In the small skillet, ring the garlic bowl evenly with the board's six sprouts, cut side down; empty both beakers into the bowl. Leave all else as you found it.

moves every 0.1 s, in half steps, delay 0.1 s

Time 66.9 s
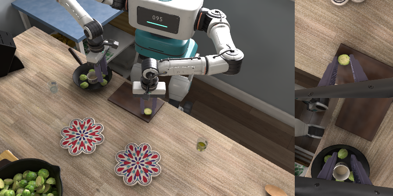C551 R451731469508600496468499405042e402647528 L505740424500600500400500499036e579669433

R502434479481524449500e461544588 L500486500
R502448477482526442500e466554584 L498472500500500502500
R503448477484526442500 L493456504503500505500
R503446477486524440500 L471438516513500522500
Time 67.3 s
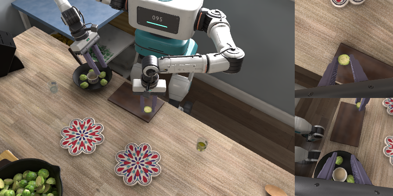C551 R452716465543588479451503413042e394655547 L505735424499600500400499499036e580668433

R502446479486520440500 L447430529523498542500e537504501
R500446480488518439500 L432434538529498553500e543520500
R498444480492516438500 L427438541532500557500e543534500
R496442480493514436500 L427440541532500559500
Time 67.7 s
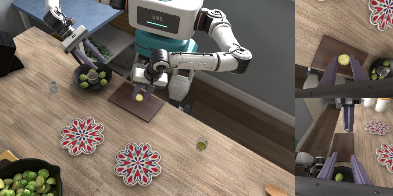C551 R452704461572558463443520420042e390668559 L493721431468593517405468496036e586668433

R496440482493512436500 L429438541532500559500
R494440483495510436500 L428436539532500559500
R493444483496508440500 L430434539534500558500
R493458487495506454500 L432432538534500558500
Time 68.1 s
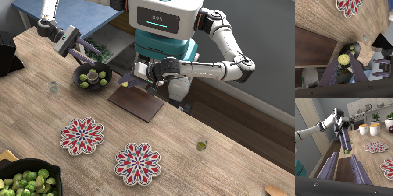C551 R451691457587518454451543424042e390675563 L477707440433564537427433484036e593680433

R494472493496504470500 L436432537532500559500e498580509
R497486496499502486500 L438432535532498557500e486580511
L443436530529498553500
L458450523523500542500
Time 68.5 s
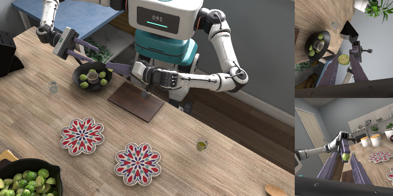C551 R450686455587500452458550424042e390677562 L463692448414520547461415464036e592696435

L474468513516500527500
L489484506509500513500
L496496503503500504500
hold
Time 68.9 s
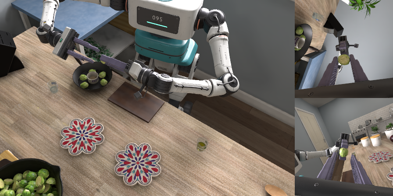C551 R450686455588500452458550424042e390677562 L458686450412500548476414456036e587708438

hold
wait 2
R513500495500498498500
R526498489
R537498482
